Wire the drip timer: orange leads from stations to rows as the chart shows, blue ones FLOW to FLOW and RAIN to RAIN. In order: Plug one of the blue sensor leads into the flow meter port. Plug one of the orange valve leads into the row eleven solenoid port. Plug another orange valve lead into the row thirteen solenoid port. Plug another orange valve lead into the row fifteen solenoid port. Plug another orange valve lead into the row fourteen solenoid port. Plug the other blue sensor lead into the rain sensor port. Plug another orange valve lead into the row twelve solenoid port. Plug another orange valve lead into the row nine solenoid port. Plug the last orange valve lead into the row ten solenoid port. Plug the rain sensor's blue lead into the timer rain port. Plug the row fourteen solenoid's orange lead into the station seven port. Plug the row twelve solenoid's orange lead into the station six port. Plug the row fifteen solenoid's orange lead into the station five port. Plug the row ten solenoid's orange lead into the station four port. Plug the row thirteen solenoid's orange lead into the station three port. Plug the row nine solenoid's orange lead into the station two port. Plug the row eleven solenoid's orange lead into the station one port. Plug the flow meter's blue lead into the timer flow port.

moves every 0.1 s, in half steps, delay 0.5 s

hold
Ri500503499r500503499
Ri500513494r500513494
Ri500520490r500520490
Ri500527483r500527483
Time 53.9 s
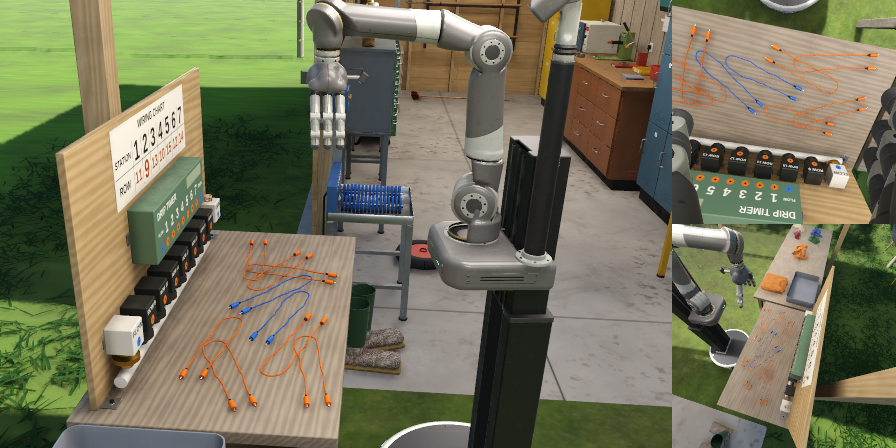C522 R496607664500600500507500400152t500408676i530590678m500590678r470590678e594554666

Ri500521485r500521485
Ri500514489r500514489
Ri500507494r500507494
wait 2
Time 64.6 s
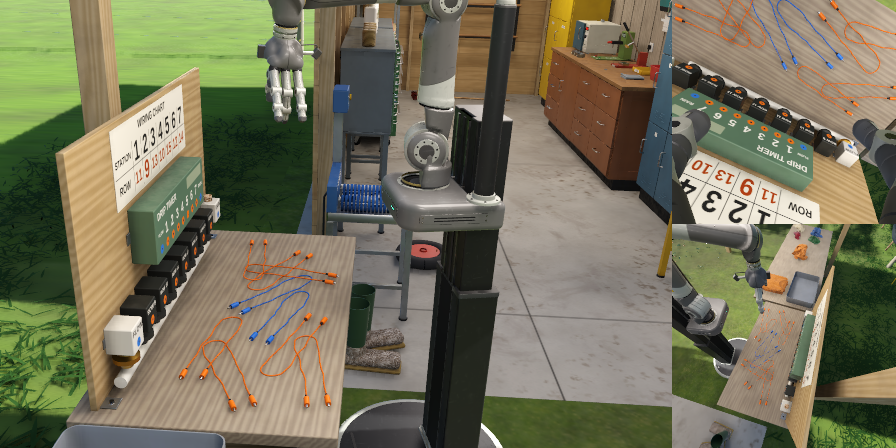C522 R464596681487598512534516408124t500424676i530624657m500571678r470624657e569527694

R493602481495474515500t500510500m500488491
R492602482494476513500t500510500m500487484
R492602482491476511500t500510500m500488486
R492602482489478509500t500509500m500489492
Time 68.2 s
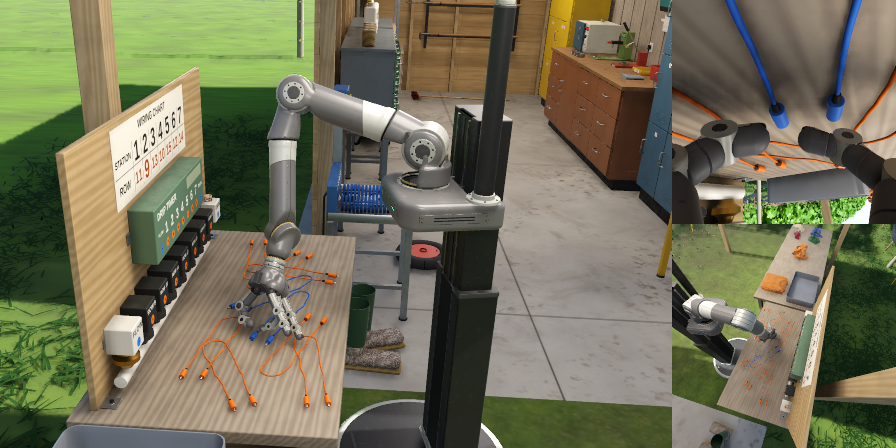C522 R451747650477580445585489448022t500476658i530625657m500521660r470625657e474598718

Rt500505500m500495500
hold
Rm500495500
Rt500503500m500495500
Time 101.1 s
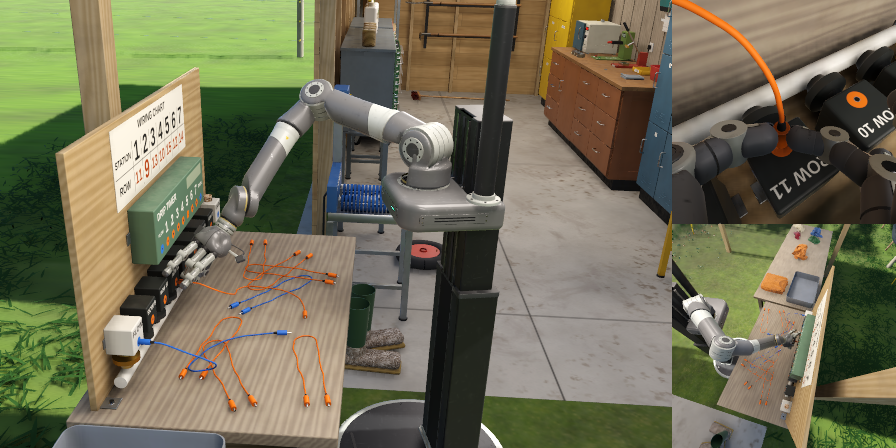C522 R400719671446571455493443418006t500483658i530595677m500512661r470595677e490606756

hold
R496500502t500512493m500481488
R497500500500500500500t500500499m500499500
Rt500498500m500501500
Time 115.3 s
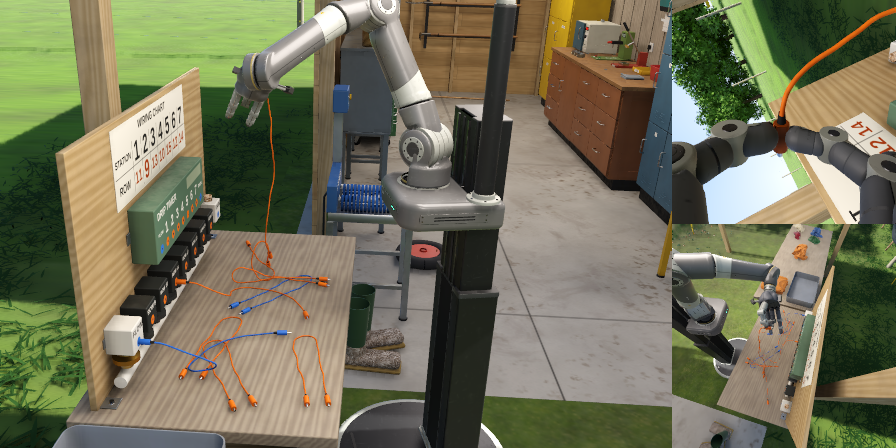C522 R444589717480529594467588466005t500483660i530602673m500511660r470602673e527536713

R508524467t500515489i500494502m500481489r500493503e501498456
R506516478t500514490i500494502m500483490r500495502e504498471
Ri500497501r500498501
R500502500t500513490i500501500m500485491r500501500
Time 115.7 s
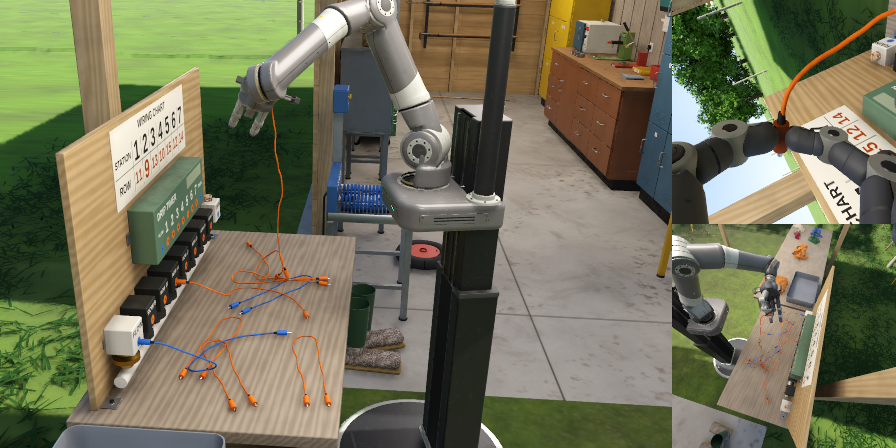C522 R448593702480528594467588466005t500483660i530599674m500511660r470599674e524536704

hold
hold
hold
R502500501
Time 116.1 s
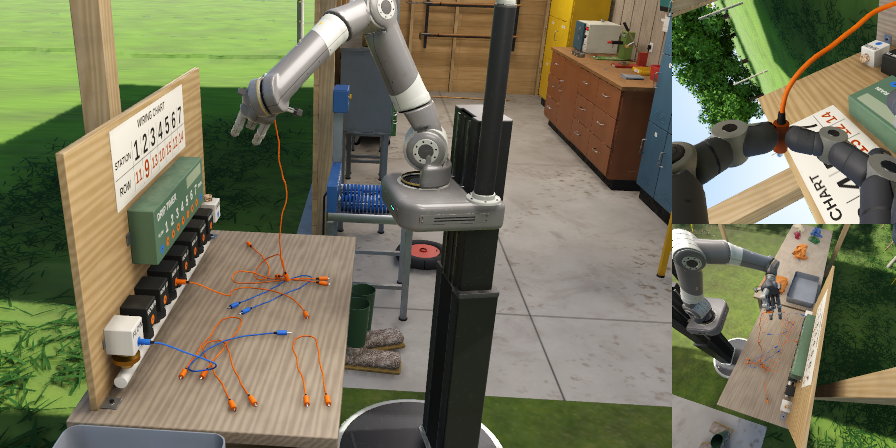C522 R450598694480528594467588466005t500483660i530592677m500511660r470592677e524536695

hold
hold
R501516498495498503500
R501534498491496508500
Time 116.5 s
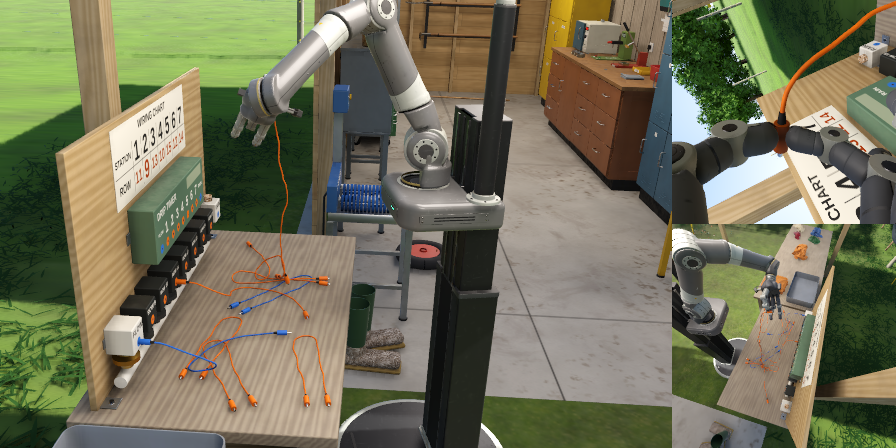C522 R450598694480529594467588466005t500483659i530594677m500512660r470594677e524536695

R502556501484494512500t500513491i500501500m500481489r500501499
R502576501476492516500
R502596504470490519500t500515490m500477485
R502610507465488522500t500516490m500473481e502500544
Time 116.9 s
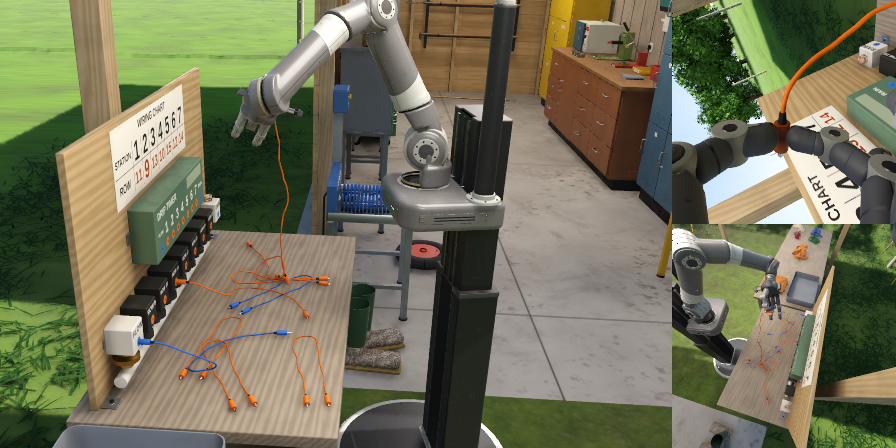C522 R450598694480529594467588466005t500483659i530594677m500512661r470594677e524536695

R502616513460486521500t500514493m500477483e507500553
R504618517457486519500t500516491i500500499m500474480e511500555
R504596514464488514500t500518489m500471477e510502546
R502548507e509500526
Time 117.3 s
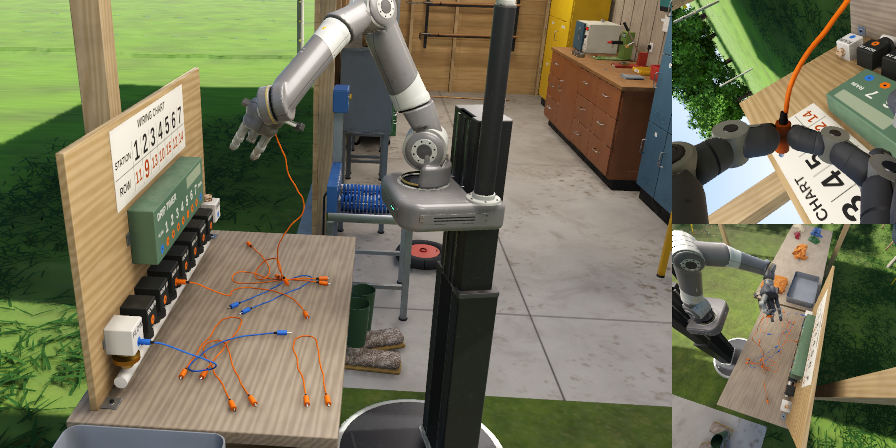C522 R450613694472539587460578452000t500487656i530595677m500508660r470594676e524536700

Re508498509
R500498497
Rt500515491i500494503m500473480r500494503
Rt500511493i500491503m500478485r500491503
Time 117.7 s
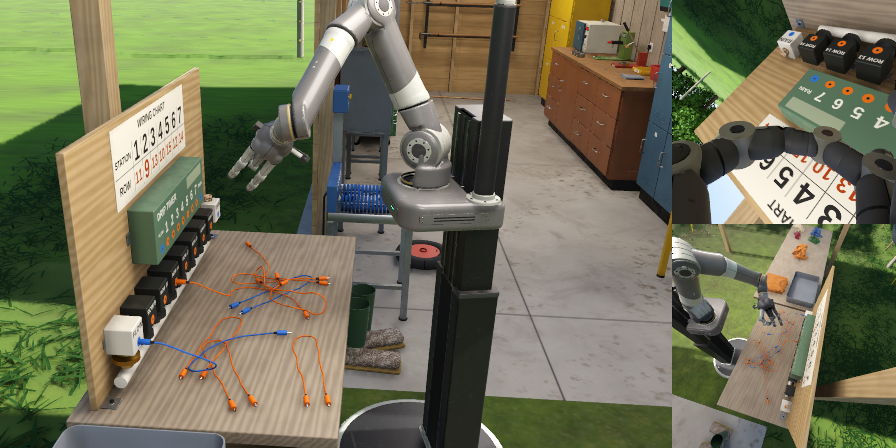C522 R450638697457556571455555429000t500490655i530594676m500506658r470595676e524537711

Rt500508495i500491503m500483489r500491503
Rt500504497i500491503m500489492r500491503
Rt500500499i500492503m500495496r500492503
Rt500497501i500492502m500501499r500492502
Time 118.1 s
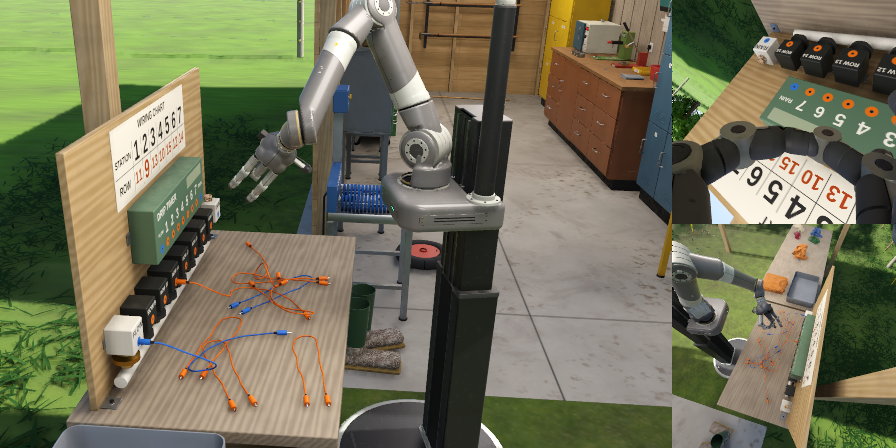C522 R450642697455559567456551426000t500490655i530595676m500506658r470595676e525537711

Rt500496502i500506498m500503501r500506498
Ri500518494r500518494
R500504500500502500500t500497501i500520493m500502501r500520493
R501510498496506499500t500495501i500520490m500506501r500520490
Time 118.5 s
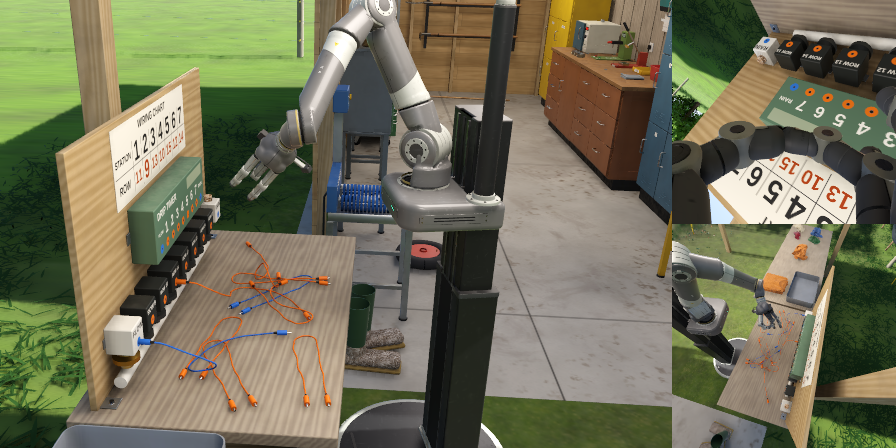C522 R450642697455559567456551426000t500489655i530585679m500506658r470585679e525537712

R501520498490512499500t500491501i500523486m500512501r500520489
R503532500484518500500t500490501i500523485m500513501r500521487
R504542501480522499500i500517487r500517488
R504546501477526499500t500497500m500504500r500508493
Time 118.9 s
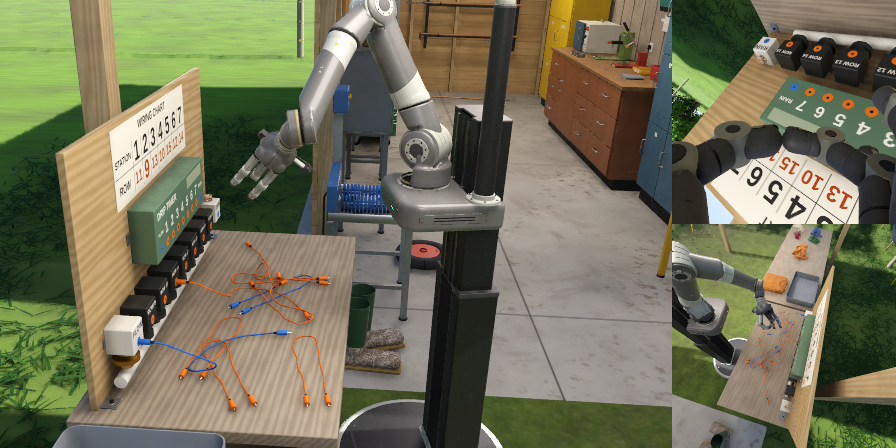C522 R450642697455559567456551426000t500486656i530588679m500509659r470588679e525537712

R504550501476528500500r500505495
R506550500476526500500i500503497m500499500r500503497
R506552500476526500500i500503497e475522529
R507552501475526502500t500501501i500503497m500499500e478522531
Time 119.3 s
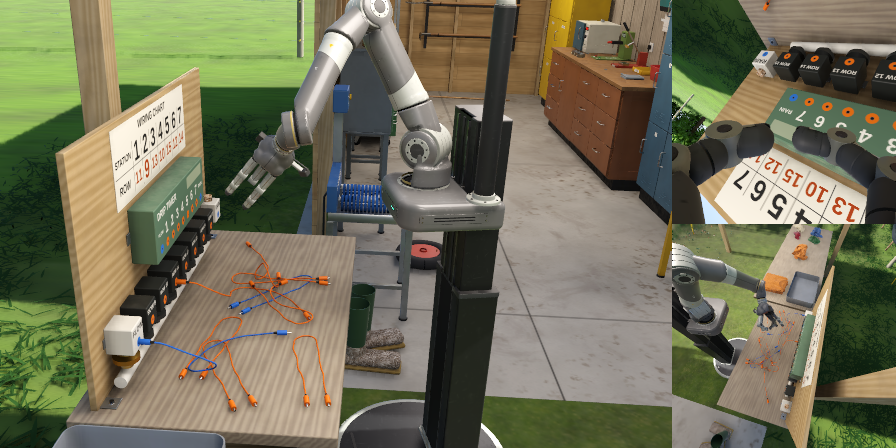C522 R451646697461563567450546427018t500478657i530616664m500519660r470615665e521538712

R504552501473526503500i500503497m500499500e484518531
R504552501475526505500i500506494e485518532
R507554501474524506500t500501500
R509554502474524506500
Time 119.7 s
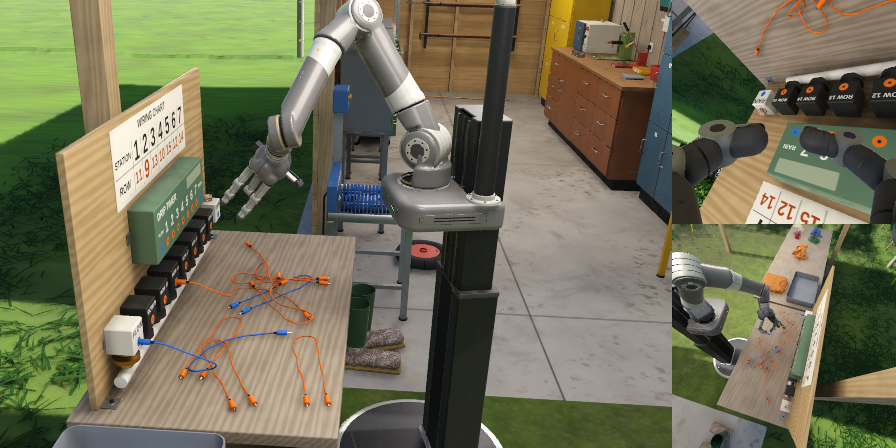C522 R452657697474575561435534432024t500475657i530619662m500523660r470623658e516542715

R509554502472524508500
R507556501474524509500
R509556502475522510500
R506552502475520510500
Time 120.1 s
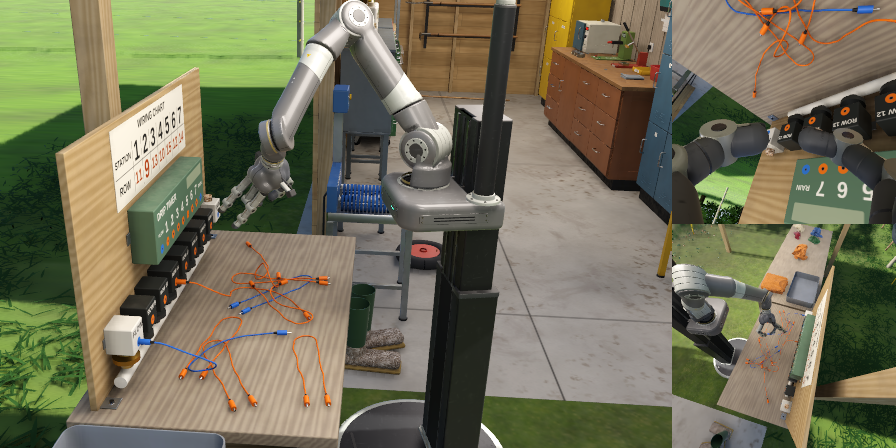C522 R454671696484586549420518443022t500476658i530618663m500522660r470624657e510548724

R507544501479518509500
R506530502485512508500e501514527
R504518498490506505500
R503508500
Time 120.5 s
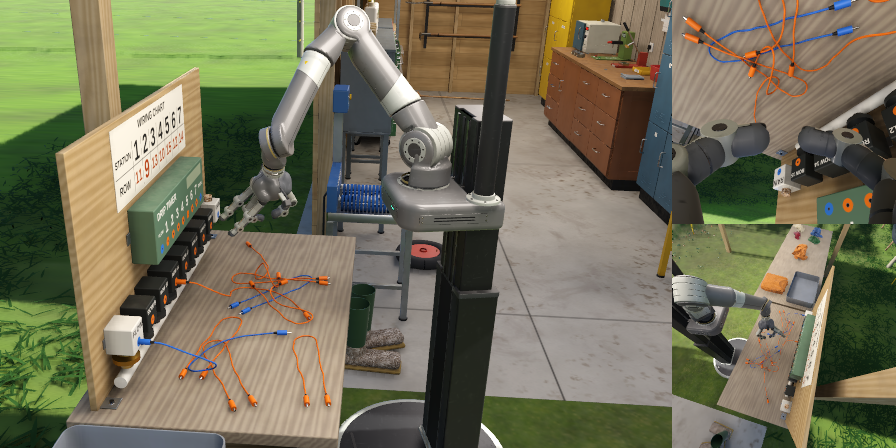C522 R455682697487592536411505455022t500476658i530619662m500521660r470624657e509551729

hold
hold
R495512506503500503500
R490528515507500504500
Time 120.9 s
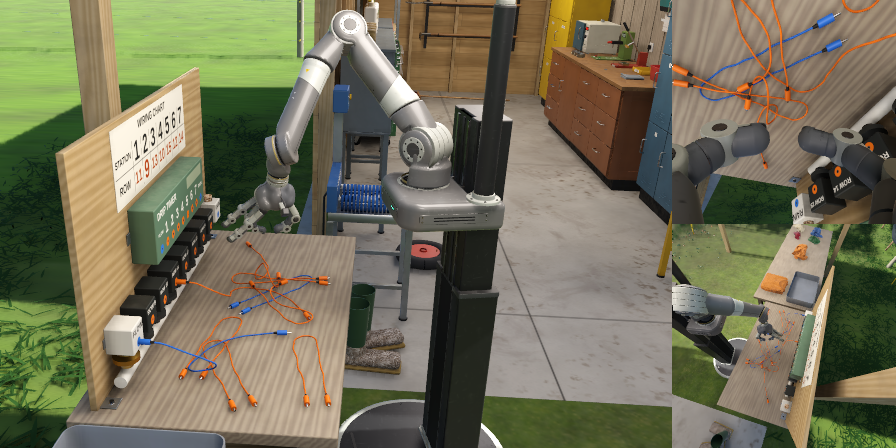C522 R457691697484596524406493467022t500476658i530619662m500521660r470624657e509555736

R481548525512500505500
R474564533516500506500
R470574540518500507500e438560489
R469580545519498509500e437570490
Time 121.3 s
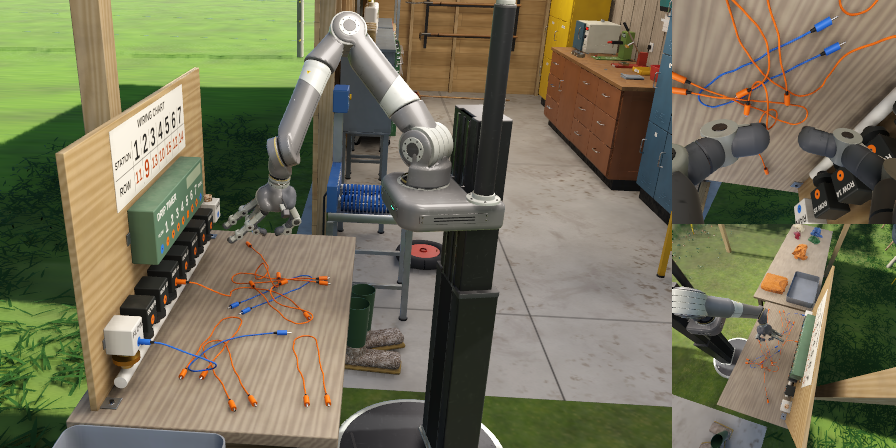C522 R457693697484596522406492468022t500476658i530619662m500521660r470624657e509555737

R468582546521498510500e437576485
R468582546522498511500e439580482
R472576542521500510500e446578483
R474568536516500509500e456570483
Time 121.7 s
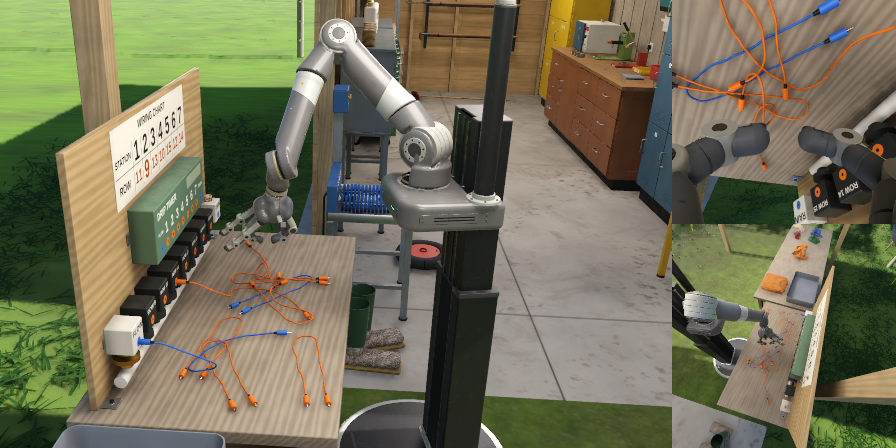C522 R453702702481594530406491468022t500476658i530619662m500521660r470624657e500562735

R481550528512498508500e471552485
R489532519509498505500e482536490
R495514509
R499504502
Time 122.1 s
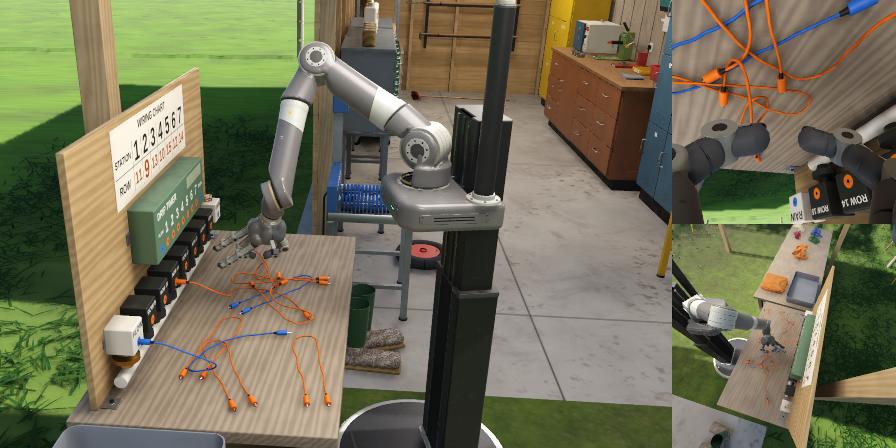C522 R446720712475587543407490466022t500476658i530619662m500521660r470624657e487578732

hold
hold
R498512506500498500500
R495526512500496500500
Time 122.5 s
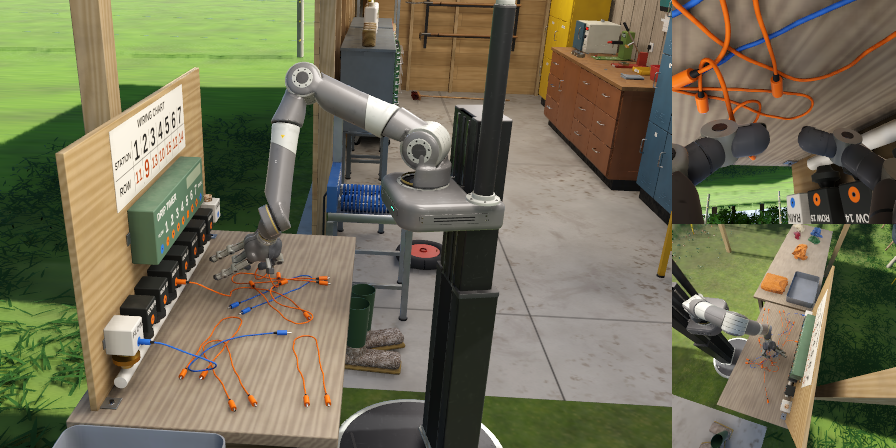C522 R441732719471581551407489464022t500476658i530619662m500521660r470624657e480590729

R491540519502494501500
R492550522502492501500e491546516
R494550516500494500500e493548520
R498544511500496500500
R499536504
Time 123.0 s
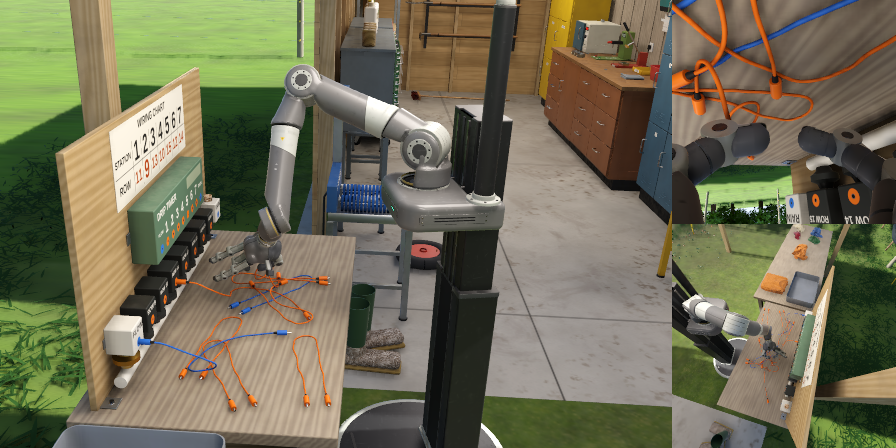C522 R441734720470581551408489463022t500476658i530619662m500521660r470624657e479593730

R500528500
R500516500
hold
Ri500506495
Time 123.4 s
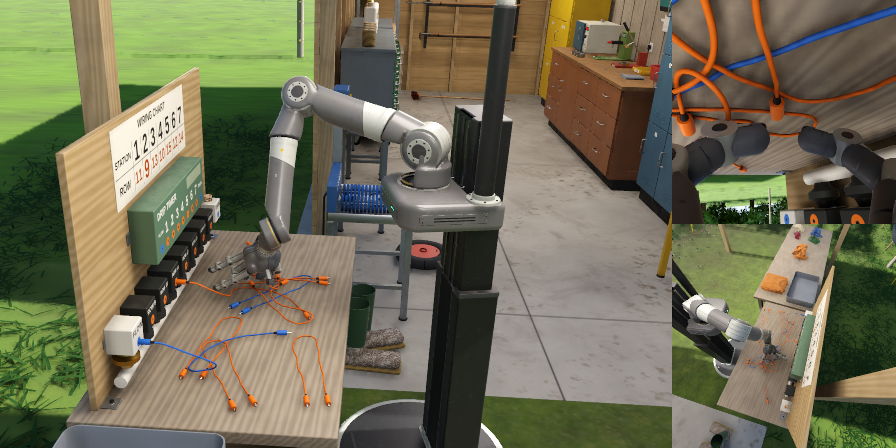C522 R439744724468580550409490459022t500476658i530619662m500521660r470624657e477602732

Ri500506494
Ri500506494
Rt500505500i500503497m500495500
hold
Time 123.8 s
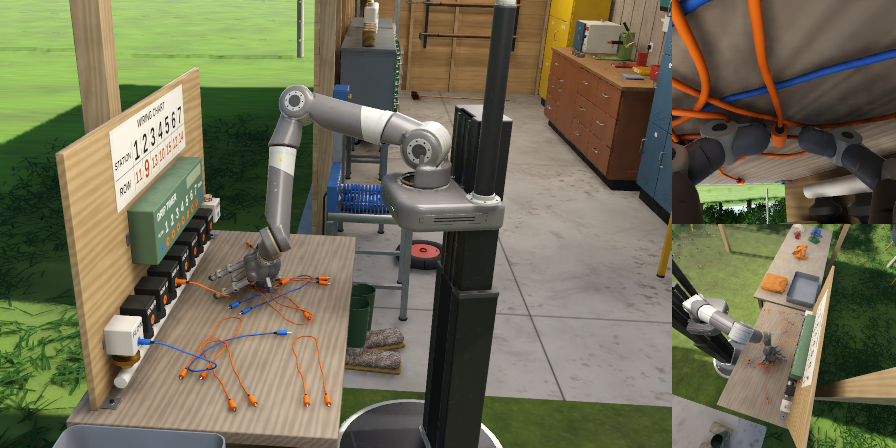C522 R439749724467580550410489459022t500476658i530620661m500521660r470624657e476606732

R500500500m500495500
Rt500504500m500495500
Ri500503497m500495500
Rt500503500m500495500
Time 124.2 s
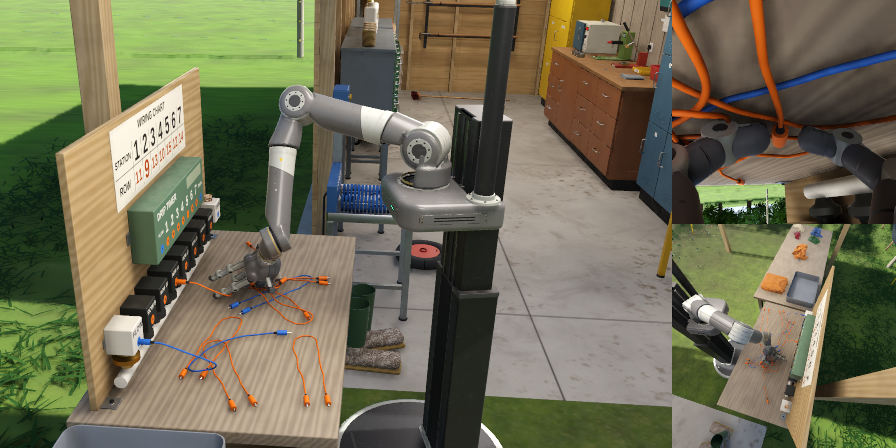C522 R439749724468580550410489459021t500477658i530622660m500521660r470624657e476606732

Rt500504500m500495500
Rt500503498i500503497m500494497r500499501
Rt500503498i500502498m500494496r500497503
Rt500504498i500501499m500493496r500495504
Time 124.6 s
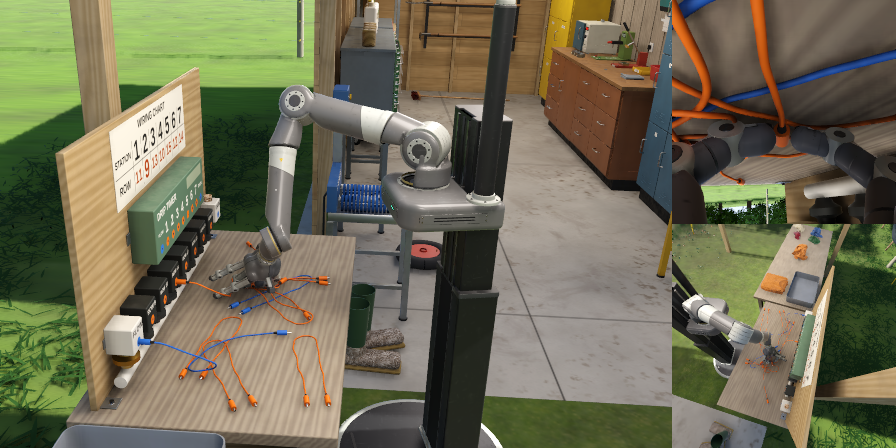C522 R439749724468580550410489459009t500482658i530621660m500514660r470624657e476606732

R502496501t500504498i500501499m500492496r500495504
R506480500t500505498i500500499r500496503
R508464499t500505497i500500499m500491495r500496503e509468502
R510450498500500506500t500506497i500500499m500490495r500494504e513458506
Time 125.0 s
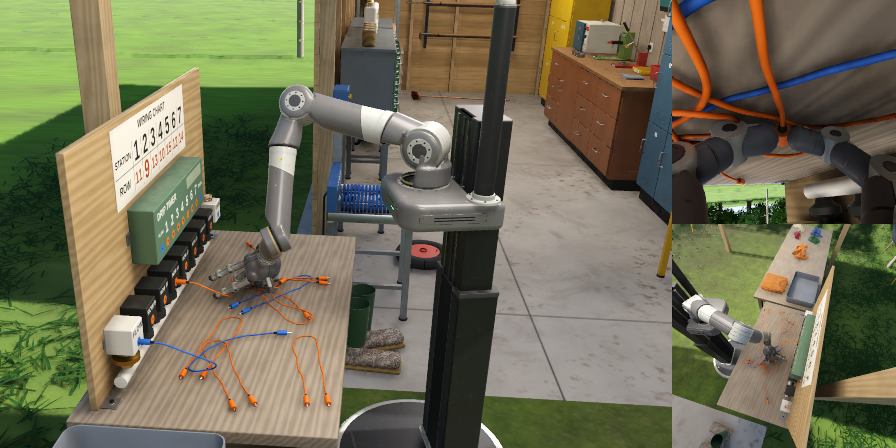C522 R439749724467580550410489459006t500483658i530620661m500513661r470624657e476606732

R508448499501498514500t500506496i500501499m500490494r500493505e513462506
R503464500500498524500t500507496i500502499m500489494r500494504e506482500
R496482499499498531500m500488494r500495503e499508502
R490490496498498536500t500508496m500487493r500497502e495524503
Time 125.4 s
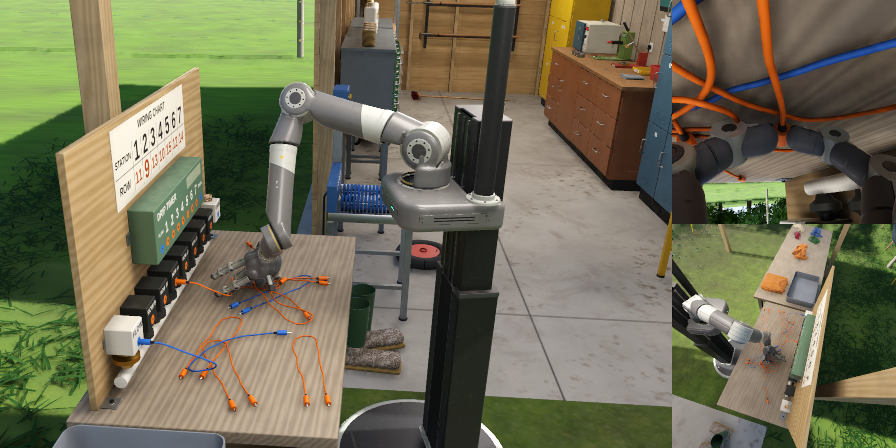C522 R440746724467580550410489459006t500483659i530617664m500512661r470618662e476604732

R489490498497496537500t500508495r500499501e493532502
R490490496497492537500t500509495m500486492e495536512
R487488497495490536500t500510494m500485491r500501500
R487490499492486533500m500484491
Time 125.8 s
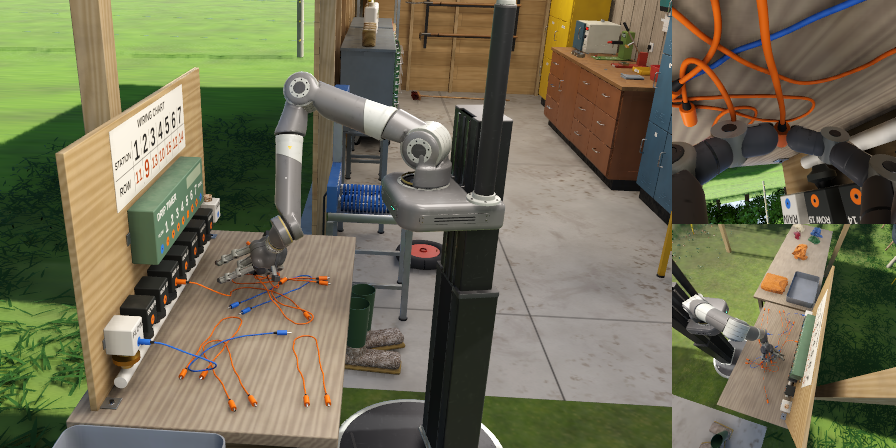C522 R441737723454574549413474458006t500483659i530615665m500512661r470610668e479597733

R483486498489482531500t500511494m500484490
R484486500489476525500m500483490
R483484498489472519500t500512493i500499501m500482489r500499500
R482484500490468512500
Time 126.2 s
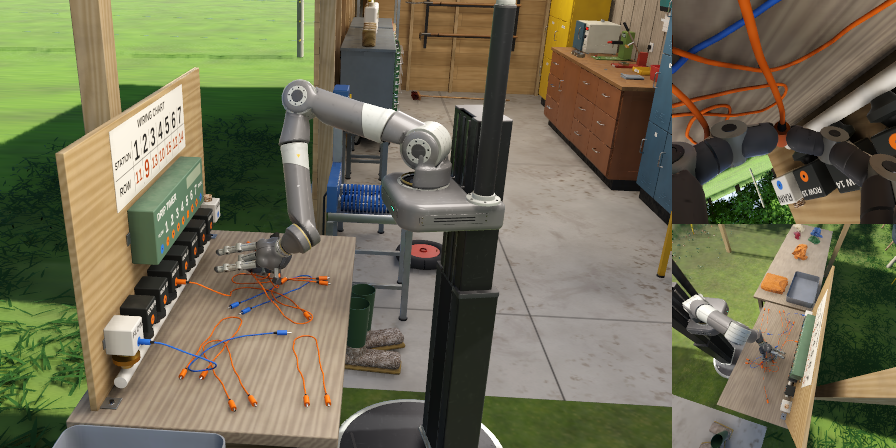C522 R437734723433560544426450455006t500483659i530616664m500512661r470610668e478604736

R483484501492464506500m500481488r500498501
R485486503494462500500t500513492m500480487
R485486503495462496500m500479487
R485486503498464493500
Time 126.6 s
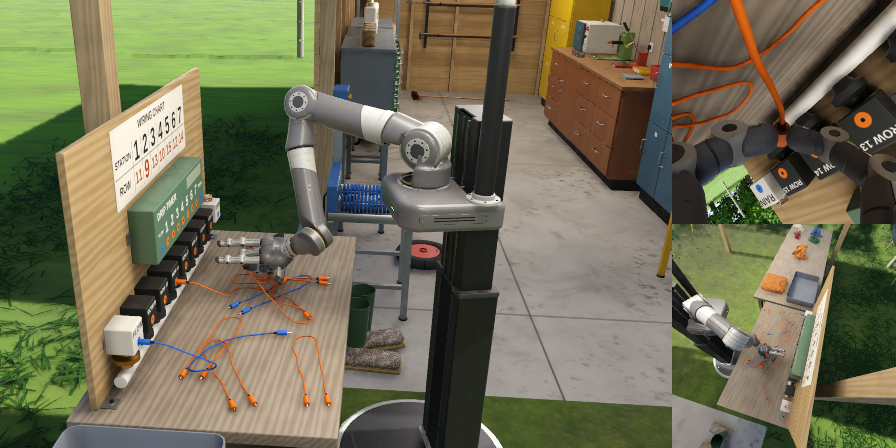C522 R433730722417548527445434449006t500483659i530616664m500512661r470610668e480607742

R485488503501464490500t500514491m500478486r500498501
R486488501502464489500
R487488502504464490500t500515490i500499501m500477484r500498501
R487490502506464490500
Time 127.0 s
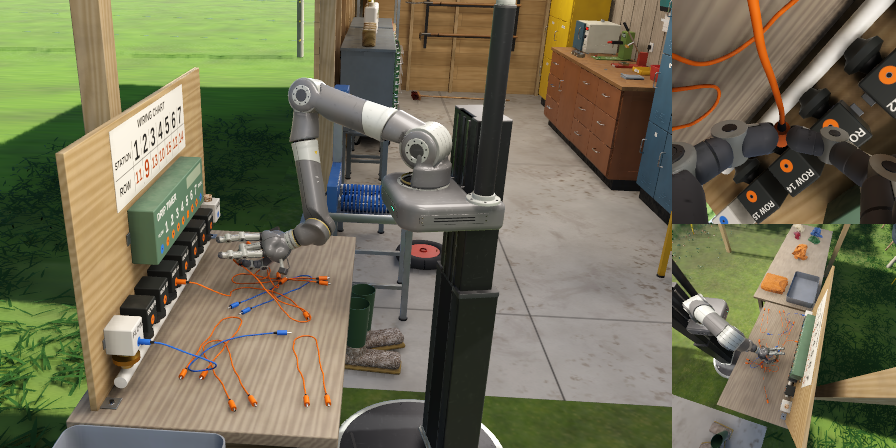C522 R430727721412548501461430440006t500483659i530615665m500512661r470608669e483598743

R486490501508464488500t500516490i500498501m500476484r500498501
R487490499509466487500t500517489m500475483
R484490500509468487500i500499501m500474482r500498501
R473490501509470489500i500495503r500498501
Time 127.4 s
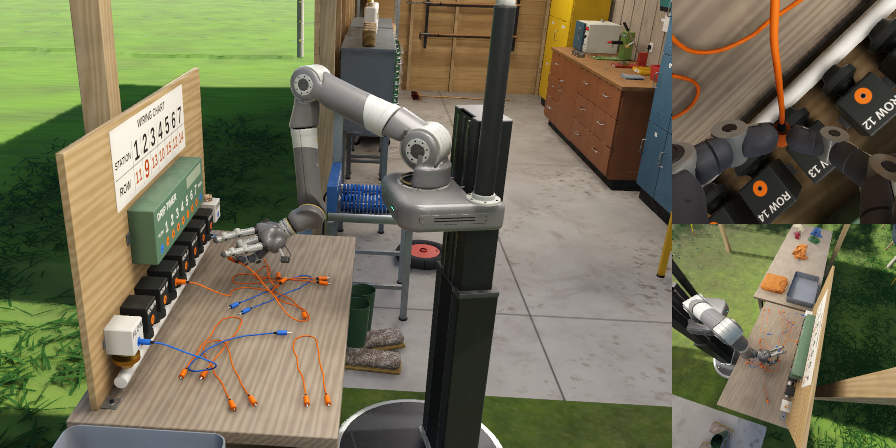C522 R427725721417553481473433431006t500483659i530615665m500512661r470606670e484591740

R463492503508476491500
R462496501505486494500t500518488i500497502m500473481r500498502
R467498501t500519487i500496502m500472480r500498502
R483500501t500517489i500494503m500475483r500495503
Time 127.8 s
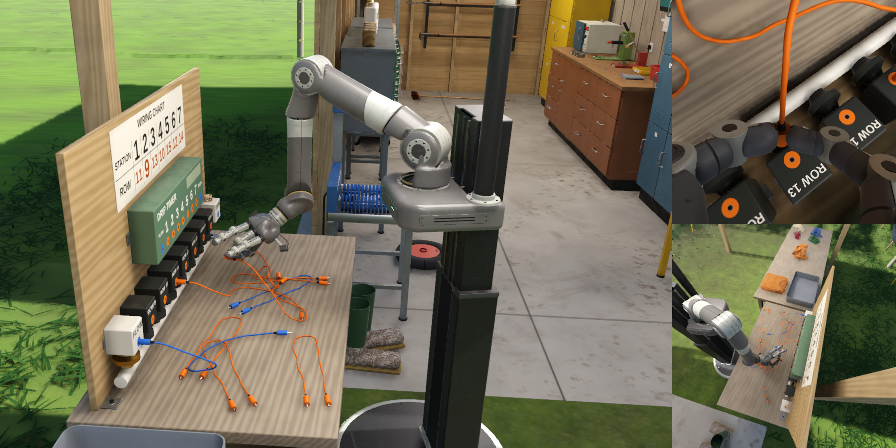C522 R424723721431562463488440421006t500483659i530613667m500512661r470605671e485583734

Rt500514491i500493504m500479487r500494503
Rt500512492i500492504m500482489
Ri500493503r500496502
Rr500496501
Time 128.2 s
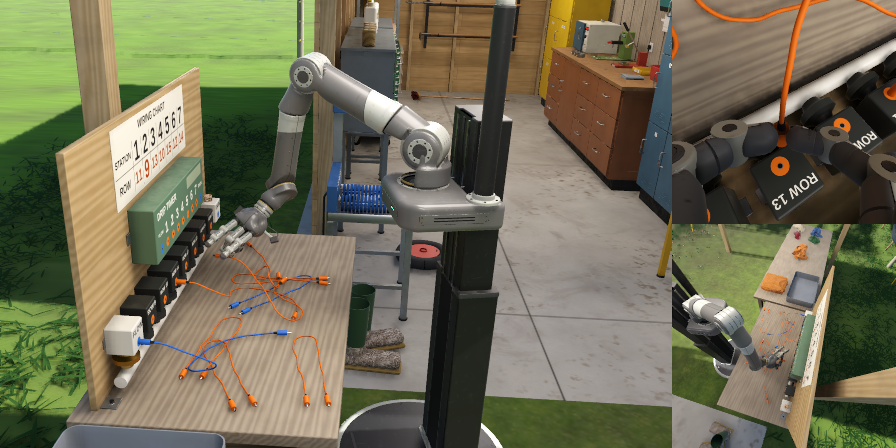C522 R417722721439567458495443418006t500483659i530608670m500512661r470603672e484582731

Ri500496501
hold
hold
hold
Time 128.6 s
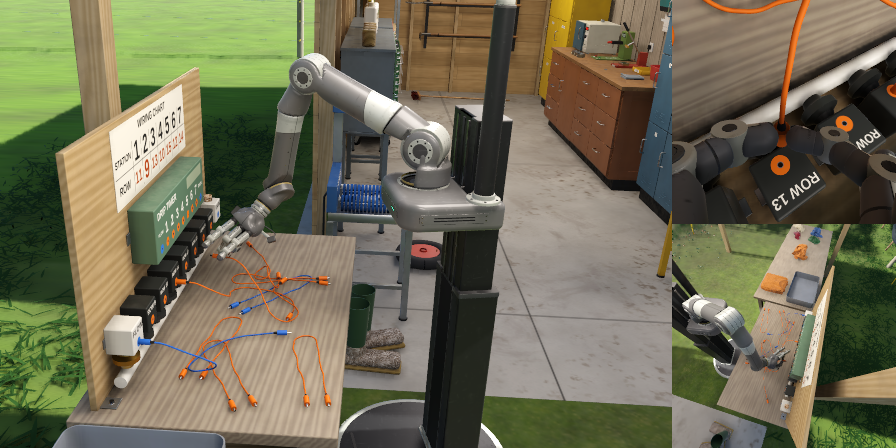C522 R416722721438567458495443418006t500483659i530599674m500512661r470598675e484582731

hold
hold
hold
hold
